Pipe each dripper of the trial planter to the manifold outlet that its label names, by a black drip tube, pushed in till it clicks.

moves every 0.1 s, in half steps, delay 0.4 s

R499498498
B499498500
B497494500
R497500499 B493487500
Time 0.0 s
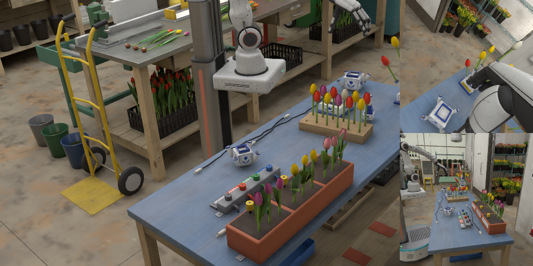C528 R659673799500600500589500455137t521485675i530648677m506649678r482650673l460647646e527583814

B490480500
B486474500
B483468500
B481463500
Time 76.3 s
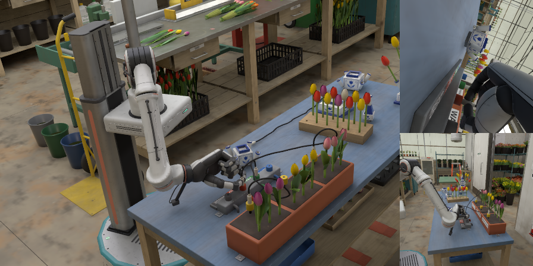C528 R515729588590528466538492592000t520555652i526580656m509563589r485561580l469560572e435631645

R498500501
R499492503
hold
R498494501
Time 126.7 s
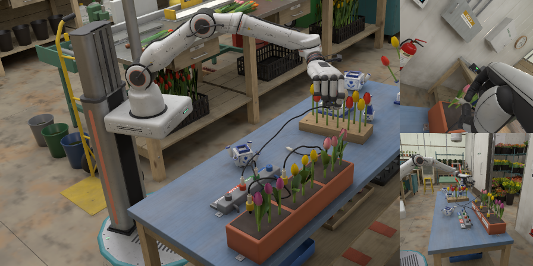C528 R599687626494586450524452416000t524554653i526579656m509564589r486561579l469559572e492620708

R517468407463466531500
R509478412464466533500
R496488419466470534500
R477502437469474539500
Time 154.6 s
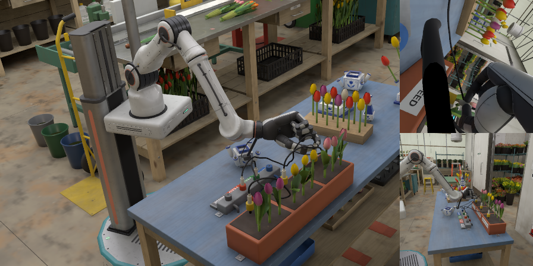C528 R578707597569518430571495570000t522553655i526578658m509565586r486562577l468561570e466614670

R497502499t507529483i506472481
R498492501t507530481i506471479
R497480502
R498468501t506528483i505473481
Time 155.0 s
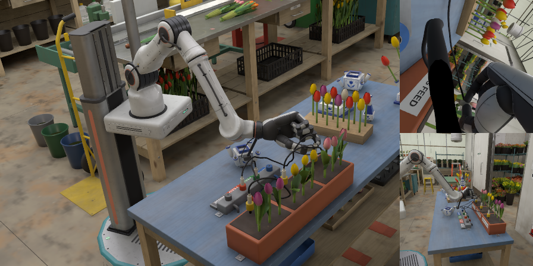C528 R578707597569518430571495570000t522553655i526578658m509564588r486562579l468560571e466615670

R498466501t505524486i504477484m500501499r500501498l501501499
R498478501t505520489i504480488m500501497r500501497l500501498
Rt504516492i502484491m500501498
Rt504515492i503485491m500499500r500500499l501500500
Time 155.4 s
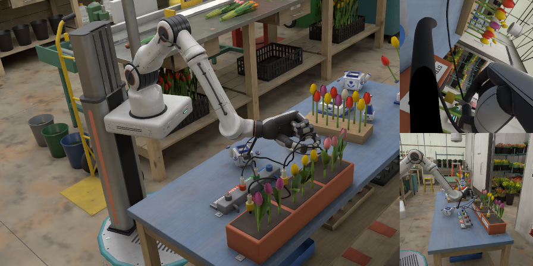C528 R577705597569519430572495570000t522554655i527578658m509564588r485561579l468560572e465613671

Rm500499502r500500501l501499501
hold
hold
hold
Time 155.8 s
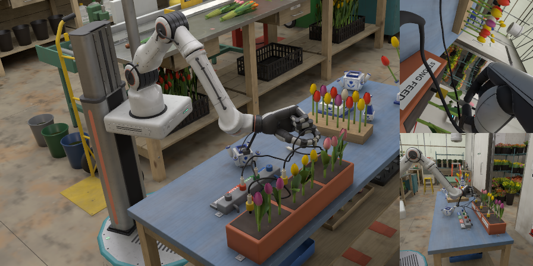C528 R577701597569519430572495570000t522553655i526578658m509565586r485562577l468561570e464611673

hold
hold
hold
Rm500500501r500499501l501500501
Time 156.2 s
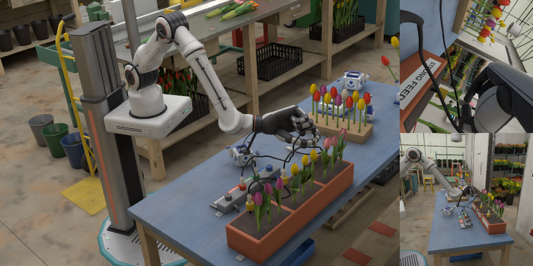C528 R577701597569519430572495570000t522553655i526578658m509564588r486562578l468560571e464611673

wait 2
R495510503502500503500
R492520502504500507500
R492522502503498505500
R497516502
R498510501501500502500
R499506503
R499506503
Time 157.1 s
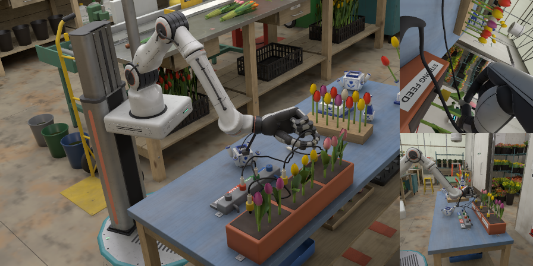C528 R577704597569521431572496570000t522553655i526578658m509564589r486561579l468560572e464611672

R498506501
R498504501
Rt504519490i504482489
Rt505521488i505480487
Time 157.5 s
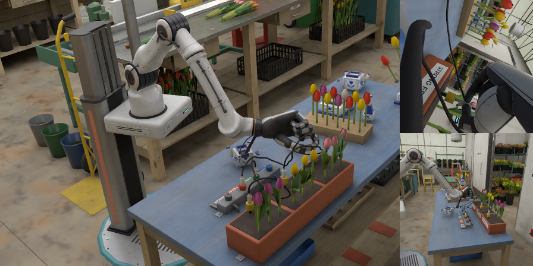C528 R576707597569523431571496570000t522553655i526578658m509564589r486561579l468560572e464613671

Rt505524487i505477485
Rt506528484i506474482
R497506502t507530481i507471479
R496512500
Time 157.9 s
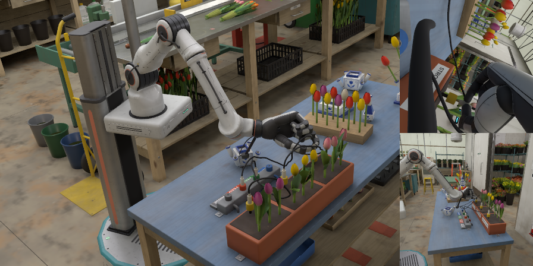C528 R577708597569523431571496570000t522553655i526578658m509564589r486561579l468560572e465613671

R495518499
R495520499
R492524498
R491528496
R493528495
R491528496
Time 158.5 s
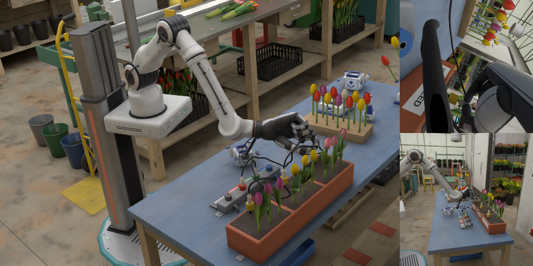C528 R577709597569522431571496570000t522554655i526578658m509564589r486561579l468560572e465614670

hold
R491528496
R495524499
R496518500
